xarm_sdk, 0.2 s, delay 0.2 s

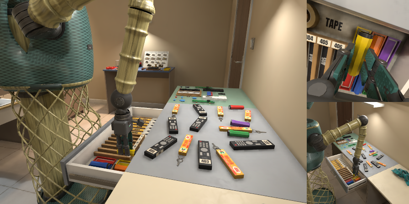R 461 -338 772, 1 1 -100, -14 -99 -1, 24. Base. Camera 661 -1015 1214, -10 94 -31, 99 10 -1
arm.set_servo_cartesian([461.1, -338.1, 771.5, -179.6, -0.4, -8.3])
arm.set_gripper_position(179)
base.move(0.0, 0.0, 0.0)

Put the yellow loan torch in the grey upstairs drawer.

arm.set_servo_cartesian([460.7, -338.1, 734.3, -179.7, -0.5, -8.4])
arm.set_gripper_position(127)
